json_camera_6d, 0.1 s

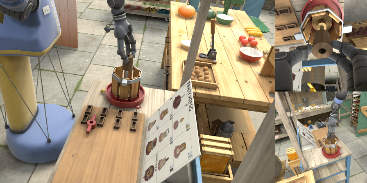R -47 -170 1244, 18 85 50, 33 -53 79, 37, tips 0 -30 176, 15 32 178, -15 29 178. Base. Camera 1689, 10 -81 -58
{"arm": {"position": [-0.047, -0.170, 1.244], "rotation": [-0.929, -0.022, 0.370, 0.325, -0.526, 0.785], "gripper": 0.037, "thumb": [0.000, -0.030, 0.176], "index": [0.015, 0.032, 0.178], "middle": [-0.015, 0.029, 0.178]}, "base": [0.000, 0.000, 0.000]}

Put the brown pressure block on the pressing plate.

{"arm": {"position": [-0.050, -0.146, 1.261], "rotation": [-0.929, -0.022, 0.370, 0.325, -0.527, 0.785], "gripper": 0.023, "thumb": [0.000, -0.011, 0.170], "index": [0.015, 0.015, 0.174], "middle": [-0.015, 0.015, 0.174]}, "base": [0.000, 0.000, 0.000]}
